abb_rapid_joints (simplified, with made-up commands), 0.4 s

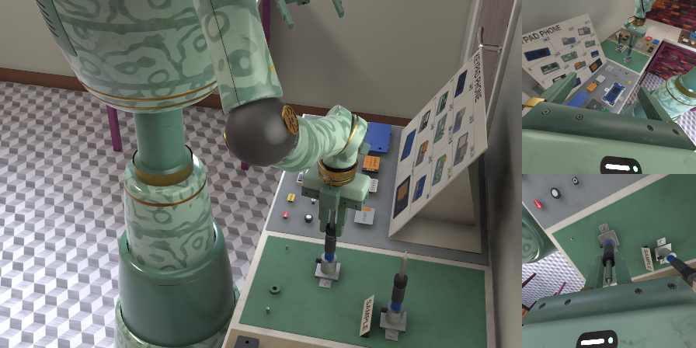R joints -13 49 -33 103 55 -76 -164, 208 -337 120, 0 0 -100, 65 -76 0, 20. L joints 27 23 -26 67 129 -102 111, 429 120 305, -14 -90 -41, -97 21 -13, 110. Torso joints 660. Base. Camera -325 -1104 952, 36 71 -61, 89 -45 0
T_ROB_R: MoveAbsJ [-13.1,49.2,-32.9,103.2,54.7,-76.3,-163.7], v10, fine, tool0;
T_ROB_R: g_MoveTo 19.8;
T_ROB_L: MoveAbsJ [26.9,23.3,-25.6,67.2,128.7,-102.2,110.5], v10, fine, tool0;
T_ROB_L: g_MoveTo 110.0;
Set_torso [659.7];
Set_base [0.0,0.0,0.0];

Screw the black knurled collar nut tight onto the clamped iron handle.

T_ROB_R: MoveAbsJ [-15.6,46.2,-28.2,103.1,54.0,-78.5,-148.0], v50, fine, tool0;
T_ROB_R: g_MoveTo 9.8;
T_ROB_L: MoveAbsJ [26.9,23.3,-25.6,67.3,128.7,-102.2,110.6], v10, fine, tool0;
